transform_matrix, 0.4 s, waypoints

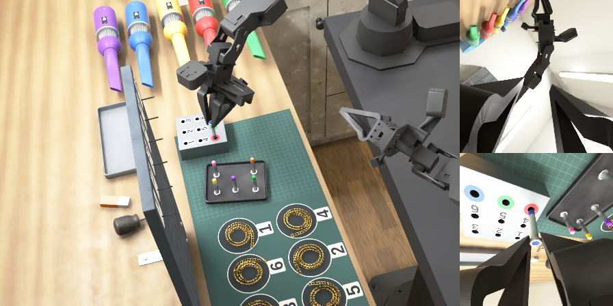R 524 -205 92, 38 29 -88, -59 81 0, 12. L 278 -64 202, 63 -77 12, 47 50 73, 30. Camera 517 615 989, -2 -63 -78, -98 16 -11
right matrix: -0.708 -0.592 0.385 0.524 -0.518 0.806 0.288 -0.205 -0.480 0.004 -0.877 0.092; gripper: 0.012
left matrix: 0.622 0.470 0.626 0.278 0.399 0.498 -0.770 -0.064 -0.674 0.729 0.122 0.202; gripper: 0.030

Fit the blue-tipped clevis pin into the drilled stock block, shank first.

right matrix: -0.707 -0.594 0.384 0.522 -0.519 0.804 0.290 -0.206 -0.481 0.005 -0.877 0.085; gripper: 0.002
left matrix: 0.622 0.471 0.626 0.278 0.398 0.499 -0.770 -0.064 -0.675 0.728 0.123 0.202
